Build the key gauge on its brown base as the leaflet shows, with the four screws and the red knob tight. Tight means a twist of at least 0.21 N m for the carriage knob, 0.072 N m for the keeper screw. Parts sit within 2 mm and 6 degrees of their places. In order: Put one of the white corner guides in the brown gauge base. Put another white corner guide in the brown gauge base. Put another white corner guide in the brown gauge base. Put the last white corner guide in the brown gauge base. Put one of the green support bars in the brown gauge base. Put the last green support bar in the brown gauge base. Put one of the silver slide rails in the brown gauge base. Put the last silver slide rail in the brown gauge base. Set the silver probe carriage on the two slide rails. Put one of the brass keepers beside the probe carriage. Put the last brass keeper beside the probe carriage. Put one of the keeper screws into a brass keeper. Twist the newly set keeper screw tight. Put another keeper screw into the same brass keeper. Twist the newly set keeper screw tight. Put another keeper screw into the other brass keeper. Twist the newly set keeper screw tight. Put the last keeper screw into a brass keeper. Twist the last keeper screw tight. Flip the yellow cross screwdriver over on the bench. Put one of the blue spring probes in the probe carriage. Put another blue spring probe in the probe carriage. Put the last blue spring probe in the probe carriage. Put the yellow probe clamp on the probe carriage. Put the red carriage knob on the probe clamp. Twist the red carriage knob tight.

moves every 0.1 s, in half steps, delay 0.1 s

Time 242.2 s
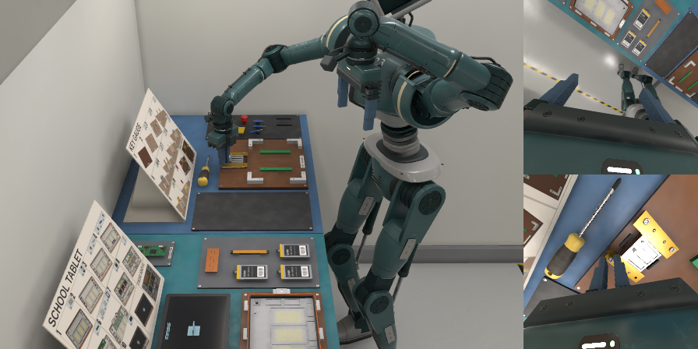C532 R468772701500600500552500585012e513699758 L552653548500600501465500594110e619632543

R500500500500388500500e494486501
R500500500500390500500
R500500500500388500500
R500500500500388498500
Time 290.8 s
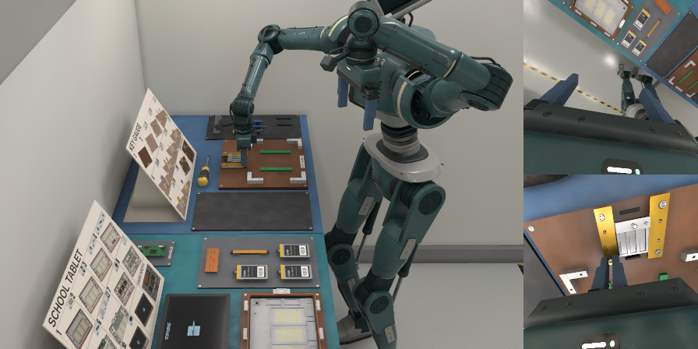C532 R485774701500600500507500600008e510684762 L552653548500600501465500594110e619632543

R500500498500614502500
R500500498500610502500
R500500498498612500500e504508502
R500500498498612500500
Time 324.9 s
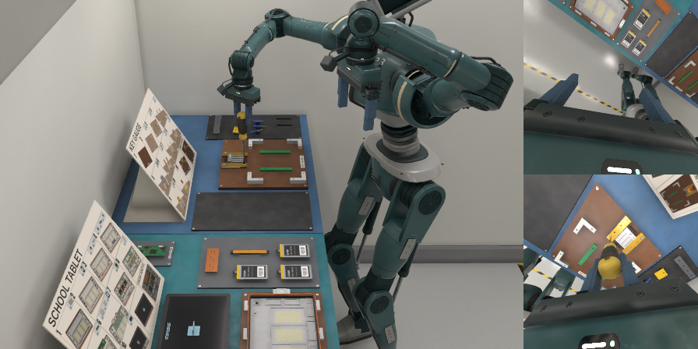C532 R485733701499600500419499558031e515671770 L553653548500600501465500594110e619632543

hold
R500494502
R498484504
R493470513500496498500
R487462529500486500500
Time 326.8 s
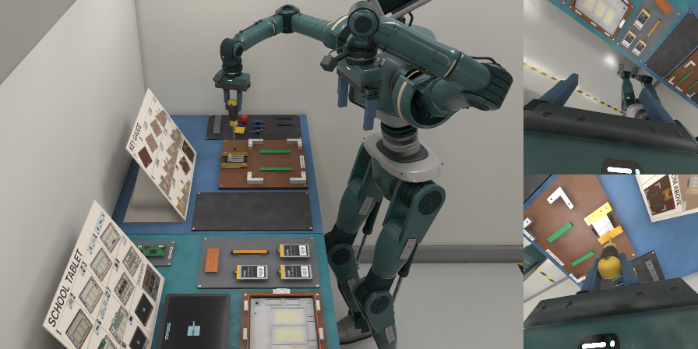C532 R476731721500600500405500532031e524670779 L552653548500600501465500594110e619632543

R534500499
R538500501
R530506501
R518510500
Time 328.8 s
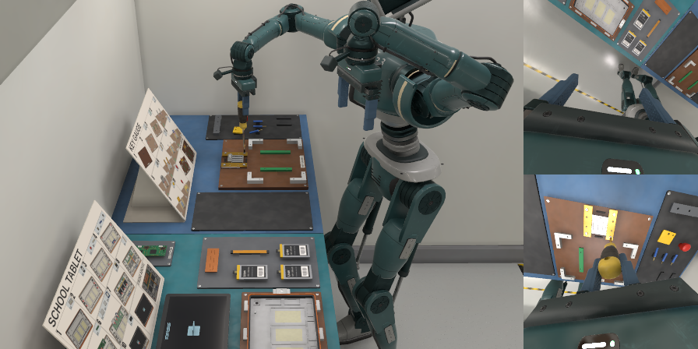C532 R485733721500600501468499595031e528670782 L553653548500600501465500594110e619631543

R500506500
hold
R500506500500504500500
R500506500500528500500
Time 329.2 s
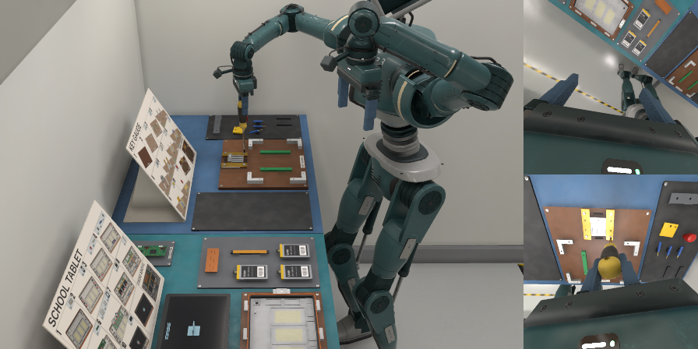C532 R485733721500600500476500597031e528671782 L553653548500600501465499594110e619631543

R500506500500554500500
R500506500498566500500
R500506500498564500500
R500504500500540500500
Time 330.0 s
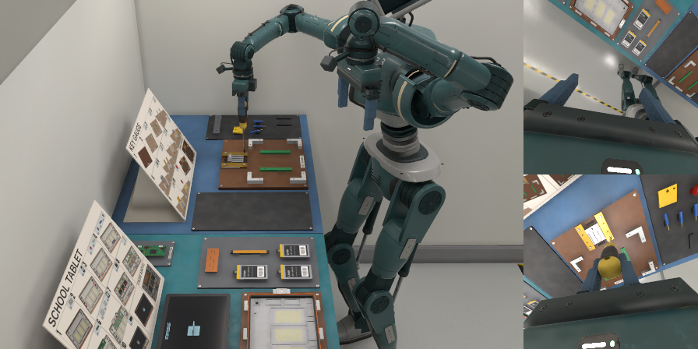C532 R485733721500600500525500597031e528671782 L553653548500600501465500594110e619631543

R500504500500584500500
R500504500500566500500
R500504500498528500500
hold
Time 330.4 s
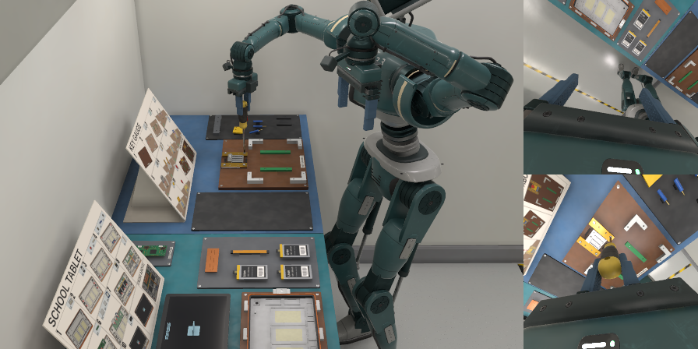C532 R485733721500600501560500580031e528671782 L553653548500600501465500594110e619631543

hold
R500494500500502500500
R500486500500496500500
R494482499500470500500
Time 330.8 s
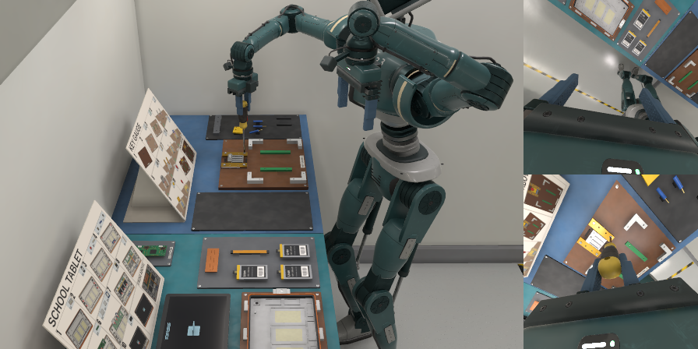C532 R485733721500600500561500580031e528671782 L552653548500600501465500594110e619631543

R490480499500442500500e492490497
R488492499500418498500e490492495
R486498499500408498500e492496495
R486502501500404500500e492500495
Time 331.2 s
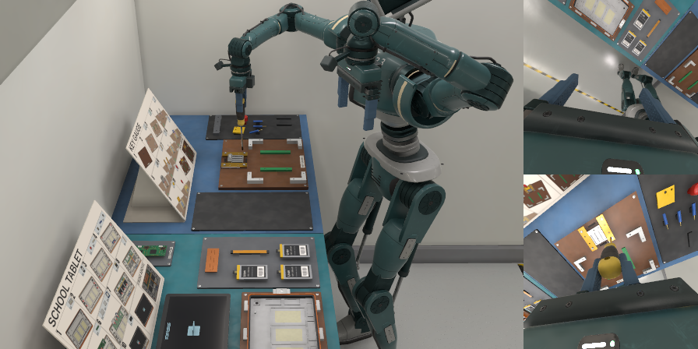C532 R483730721500600500519500598031e527670781 L552653548500600501465500594110e619632543

R484500501500402500500
R484500501500404500500
R484500501500402500500
R486502501500402500500
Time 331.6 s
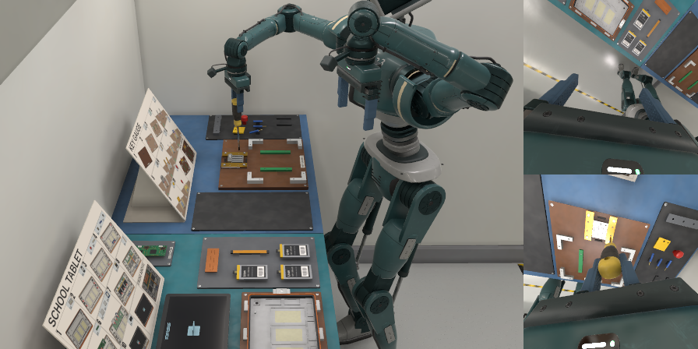C532 R480731721500600500451500587031e526670780 L552653548500600501465500594110e619632543

R486502499500406500500
R488500499500422500500
R490500499500442500500
R496500500500466500500
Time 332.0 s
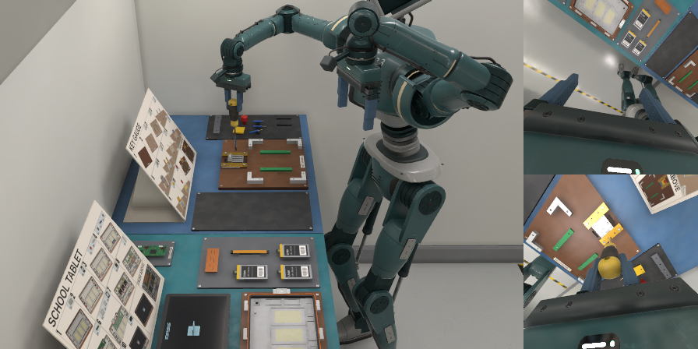C532 R477731721500600500409500542031e524671779 L552653548500600501465500594110e619632543

R498500500500486502500
hold
R500500500500498500500
hold
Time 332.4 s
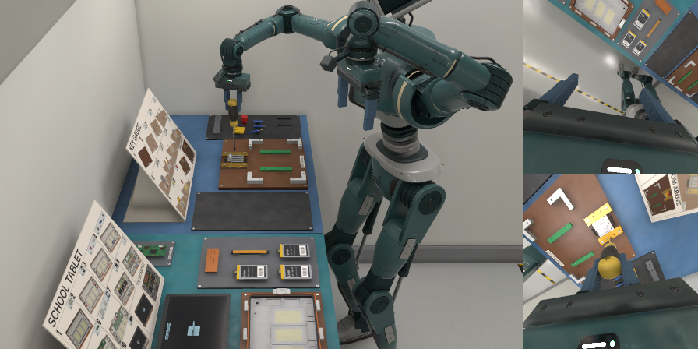C532 R476731721499600500405499532031e524671779 L552653548500600501465500594110e619632543

hold
R492500501
R480500502e489492493
R468500501
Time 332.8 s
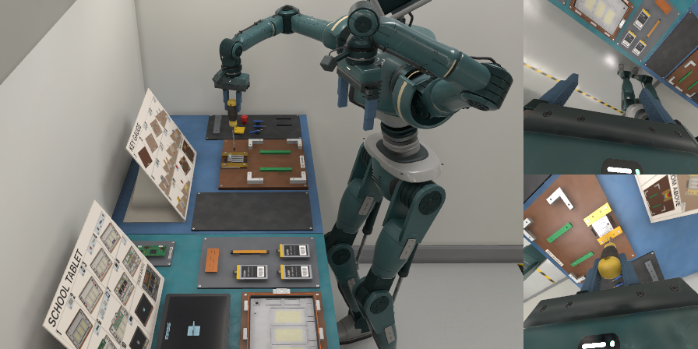C532 R475731721500600500405500531031e524671779 L552653548500600501465500594110e619632543

R462500501
R472506502
R484510501
R494512499
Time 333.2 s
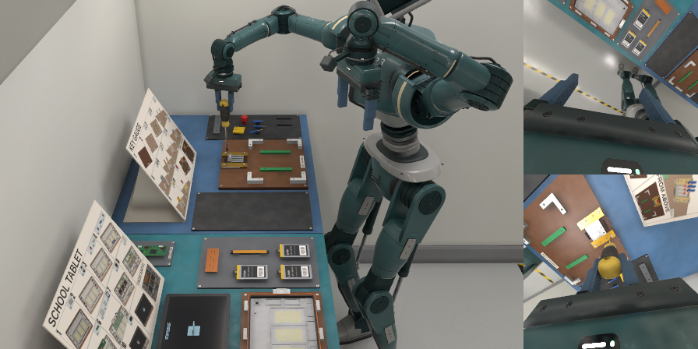C532 R469732722500600500405500532031e520670776 L552653548500600501465500594110e619632543

R498510500500504500500
R500510500500528500500
R500510500500554500500
R502506502500566500500
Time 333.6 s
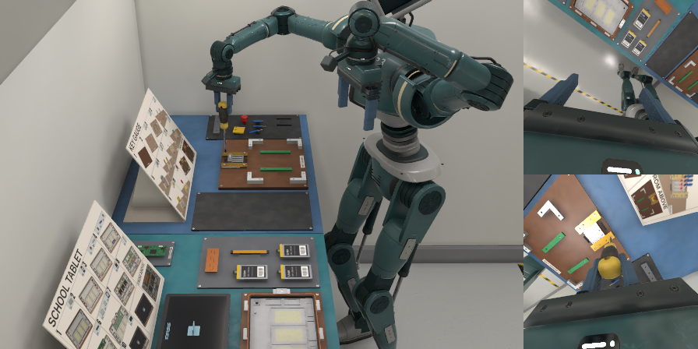C532 R468733721499600500410500544031e520671775 L553653548500600501465499594110e619632543

R502506502500564500500
R502504502500542498500
hold
hold
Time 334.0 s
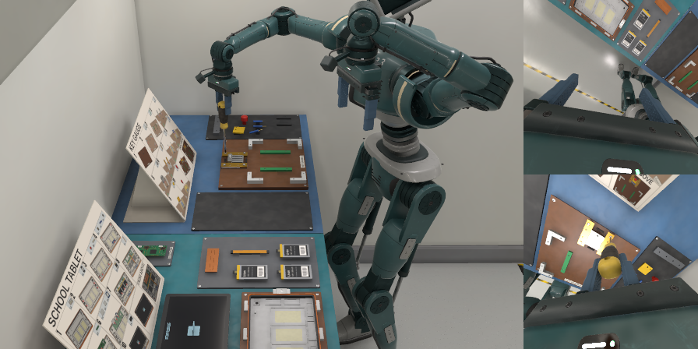C532 R468733722499600499432500573031e520671776 L552653548500600501465500594110e619632543

R502504500502528498500
R502504500502556498500
R502504502500568498500
R502504502500564498500
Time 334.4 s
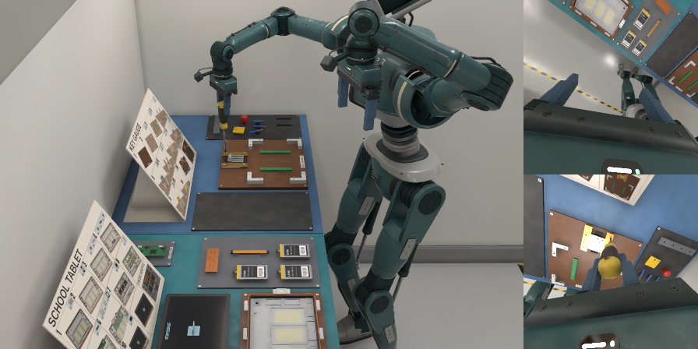C532 R468733721499600500452500588031e520671775 L552653548500600501465499594110e619632543

R502504502500544498500e498494500
hold
hold
hold
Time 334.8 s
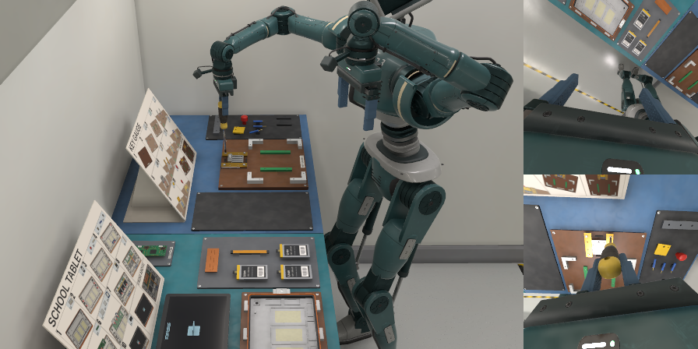C532 R468733722499600500475500597031e520671775 L552653548500600501465500594110e619632543

R502492502
R502476500
R499452494
R493430483502496500500
R488454459502462500500
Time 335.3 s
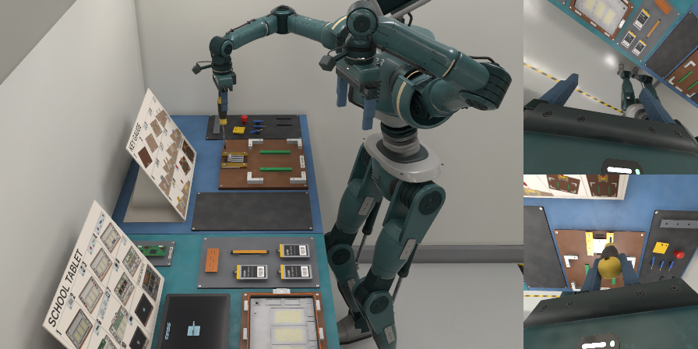C532 R468727721500600500475500597031e520670775 L552653548500600501465500594110e619632543

R475482438500426500500
R465494421500408498500
R464498412500406500500e446498429
R466500411500406500500e450492425
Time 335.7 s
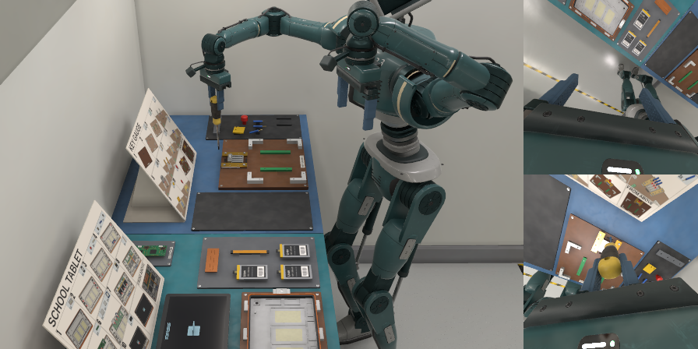C532 R462723707501600500429500571031e511669766 L552653548500600501465500594110e619632543

R465502415500406500500
R472508435502418500500
R478516458506434501500
R487528493518462500500
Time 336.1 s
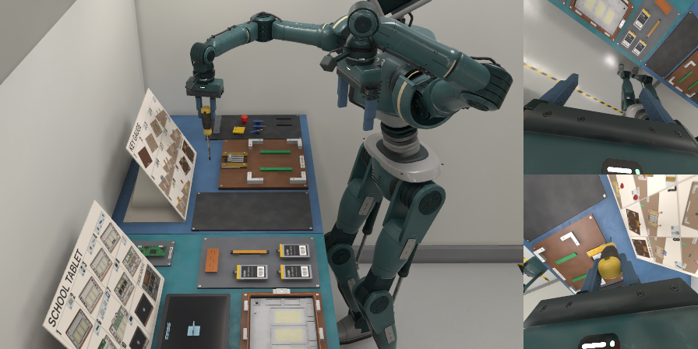C532 R455724691500600502401500515031e502668751 L552653548500600501465500594110e619632543

R494538520530486499500
R499544534538498497500
R501544538538500499500
R503544536536500499500
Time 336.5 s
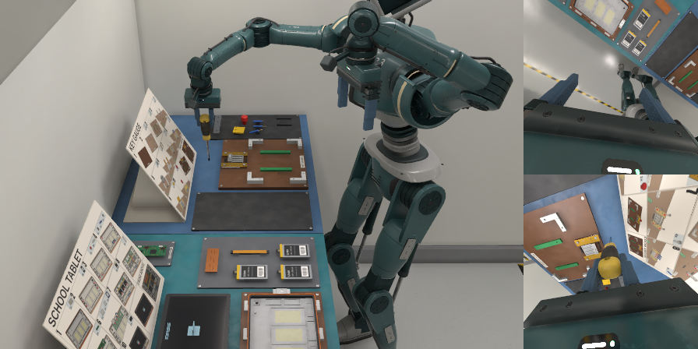C532 R454732695501597524400500504031e498670742 L552653548500600501465500594110e619632543

R503544532536500499500
R502542526534500499500
R500538522530500499500e493510461
R501530514518500500500e496510476
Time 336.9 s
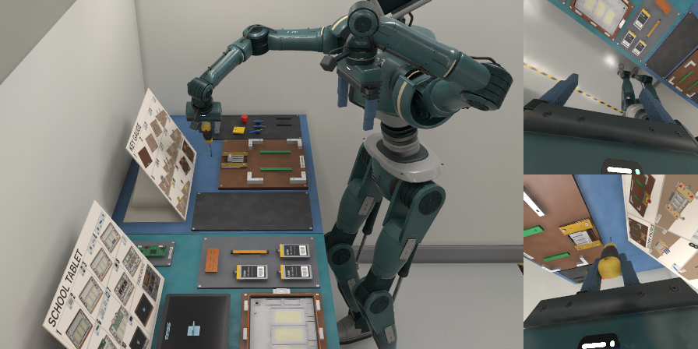C532 R454741702502588548400500504031e497674735 L552653548500600501465500594110e619632543

R501522506e499510490
hold
hold
R500500498
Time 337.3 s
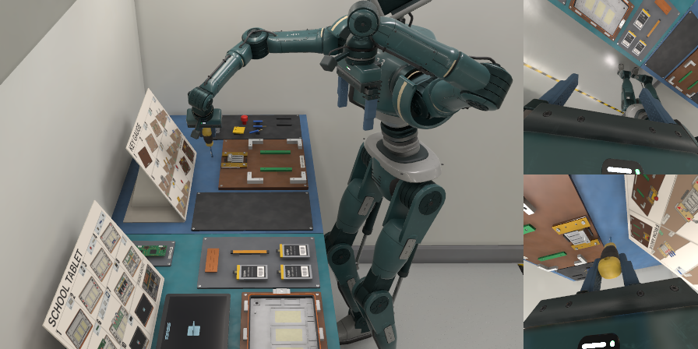C532 R455745703502585552400500504031e496676731 L552653548500600501465500594110e619632543

hold
R500500498500500500508
R499506490
R498516478
R499530462
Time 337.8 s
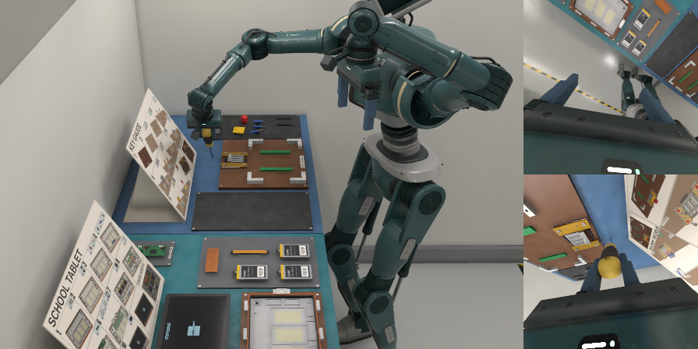C532 R454746702502585553400500504032e496676730 L552653548500600501465500594110e619632543

R500544452
R498552450
R498554454
R500558458
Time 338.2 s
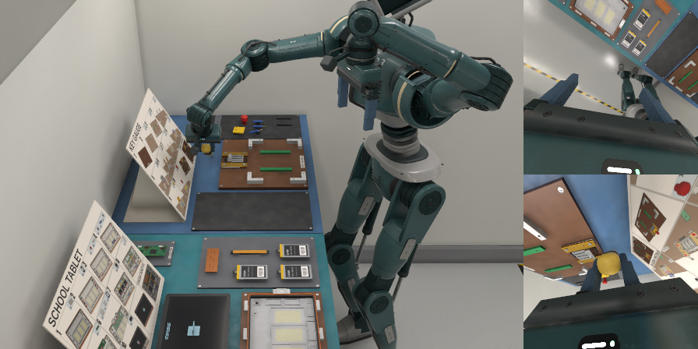C532 R454755692502585553400500504032e496682720 L552653548500600501465500594110e619632543

R499562464
R499566470
R498566476
R500556482
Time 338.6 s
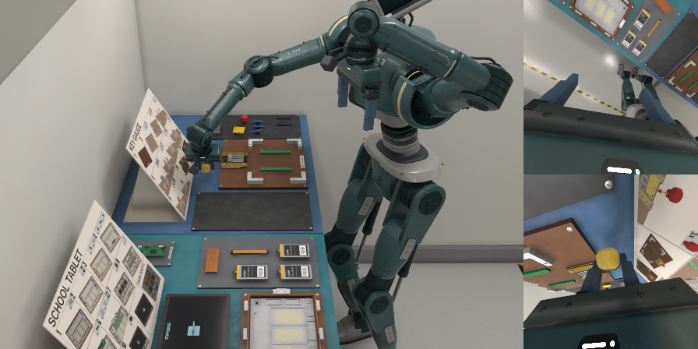C532 R454768685502585553400500504032e498690708 L552653548500600501465500594110e619632543

R499544488
R499530490
R501524492
R500514496
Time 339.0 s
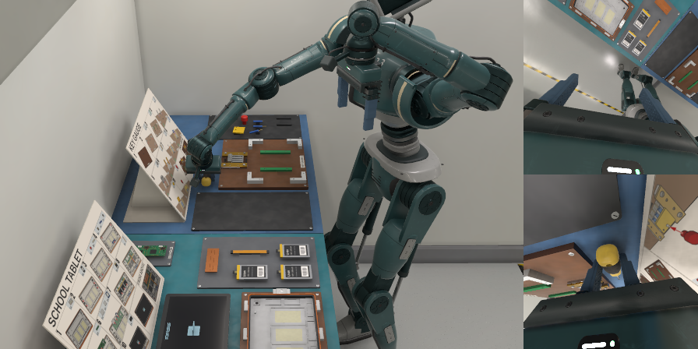C532 R454777682502585553400500504032e502697699 L552653548500600501465500594110e619632543

hold
hold
hold
R500504500498500500516
hold
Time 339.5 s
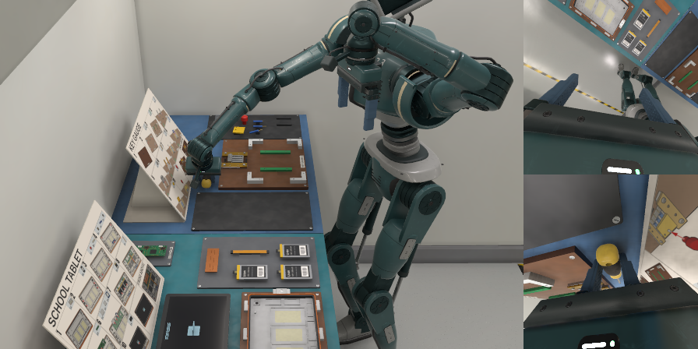C532 R454777682502585553400500504032e503698698 L553653548500600501465500594110e619632543

R500504500
hold
hold
hold
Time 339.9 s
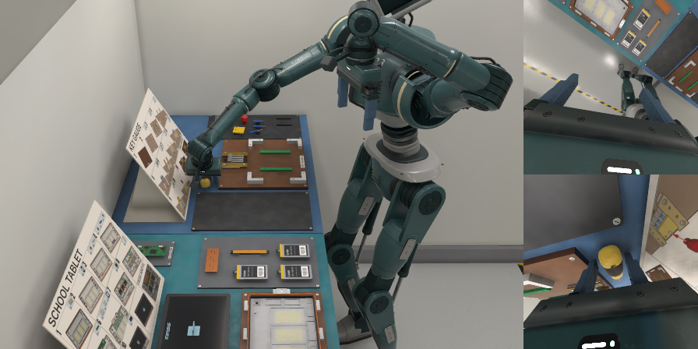C532 R454778682502585552400500504048e503698698 L552653548500600501465500594110e619632543

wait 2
R500488498
R500474496
R502460500496508502500e479466530
R507454513488518503500
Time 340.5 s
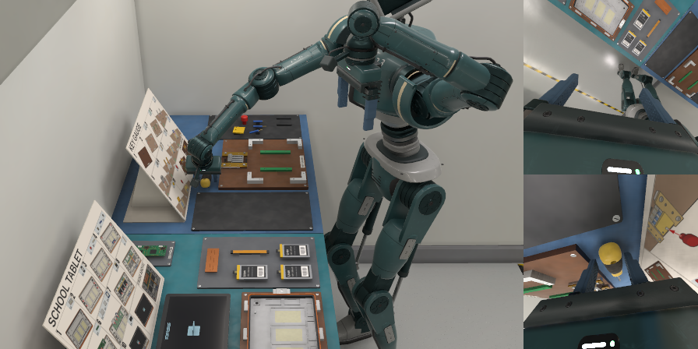C532 R454776681502585552400500504048e502697700 L552653548500600501465500594110e619632543

R515456535475536506500
R523460556463554509472
R531466575463562511500
R539474586467562511500
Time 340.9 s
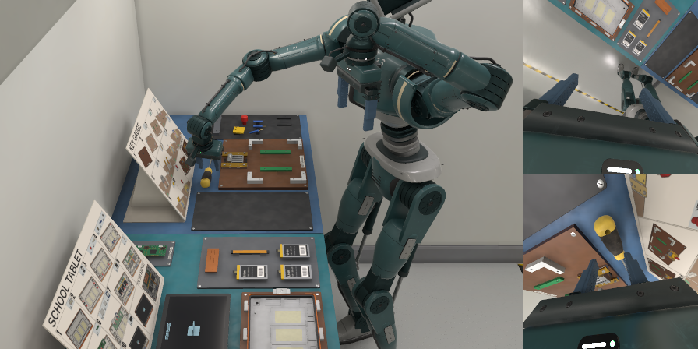C532 R457766688508593536404498528042e497688722 L552653548500600501465499594110e619632543

R546484592477554510500
R550494597489548509500e547482623
R550502597495542508500e551482603
R549504599495540506500e560482598
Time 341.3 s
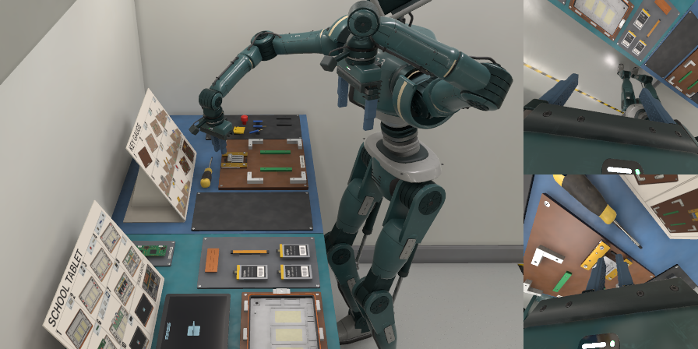C532 R466762707510598516423498564020e505684753 L552653548500600501465499594110e619632543

R549504599495538506500e564480590
R549504599495538506500
R549504599497538506500
R549504601497538506500
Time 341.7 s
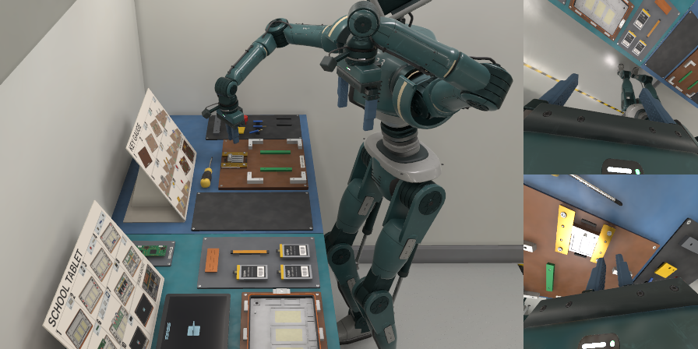C532 R477763727509599509444497583020e518680773 L552653548500600501465499594110e619632543

R549504599497538506500
R549504599495538506500
R549502599495538506500
R548502597497536506500
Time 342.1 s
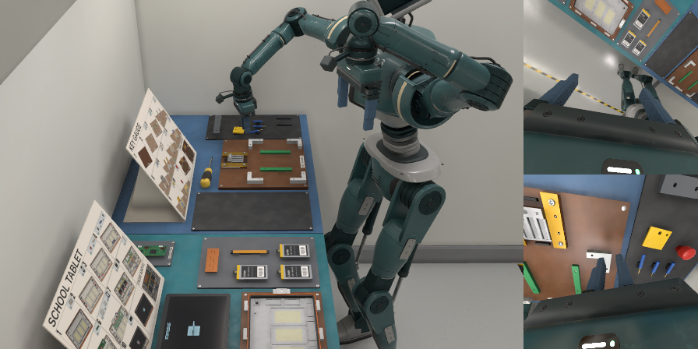C532 R487764749506600505470497595020e536674786 L552653548500600501465499594110e619632543

R549504599497538508500
R546504594495536508500
R537512578497530506500
R527524555500520504500
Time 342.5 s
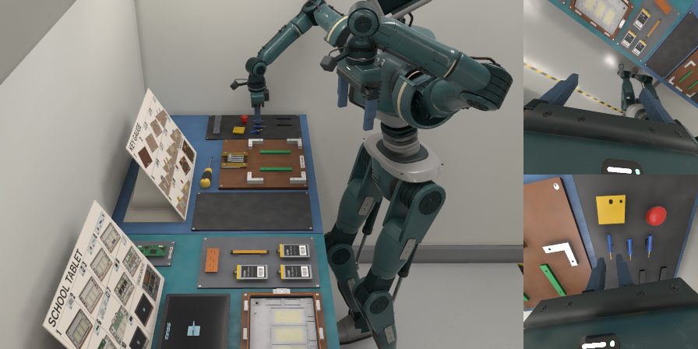C532 R497765769501600501497499600020e552666793 L552653548500600501465499594110e619632543

R514526527500510500500
R505520510500504500500
R500512502
R500504500500500500500
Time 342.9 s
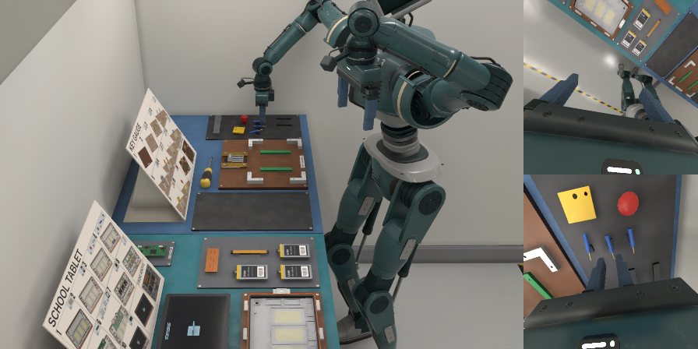C532 R501770777500600500507500600020e555665794 L552653548500600501465500594110e619632543

hold
hold
hold
R500512502500494500500
R502522502500488500500
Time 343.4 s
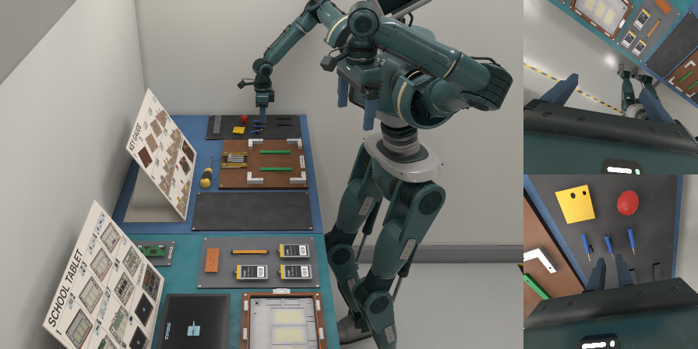C532 R501770777500600500508500600020e554665793 L552653548500600501465500594110e619632543

R504528502500490500500
R502526502
R502518502500498500500
R500510500
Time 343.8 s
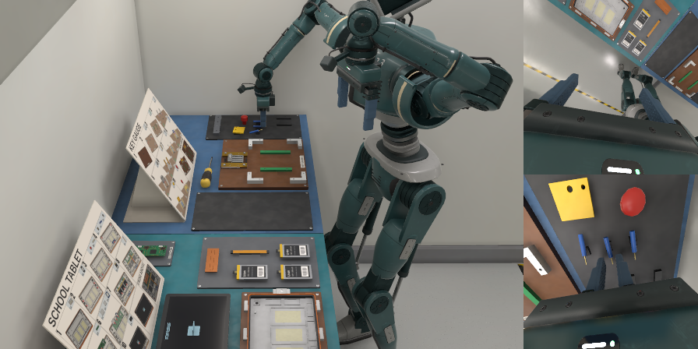C532 R501775777500600500502500600020e551667793 L552653548500600501465500594110e619632543

hold
hold
hold
R500500500500500500480
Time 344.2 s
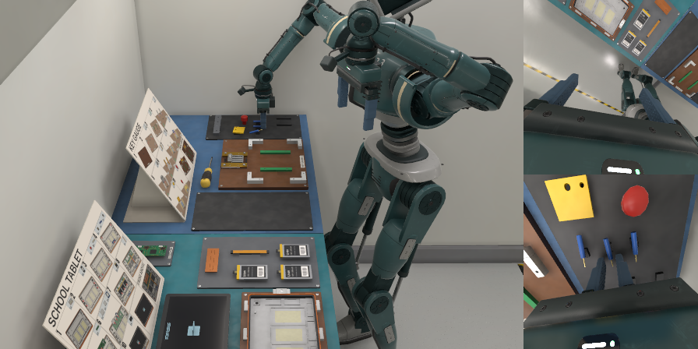C532 R501777777500600500501500600020e551667793 L552653548500600501465500594110e619632543

hold
hold
hold
hold
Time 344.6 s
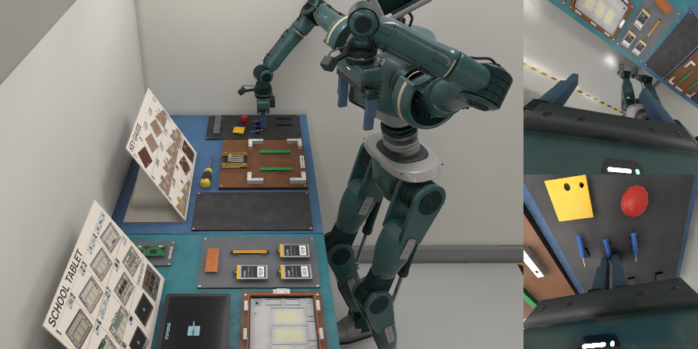C532 R502777777500600500501500600007e551667793 L552653548500600501465500594110e619632543

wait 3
R500486500
R498470498
R497446492
R494434477e532488507
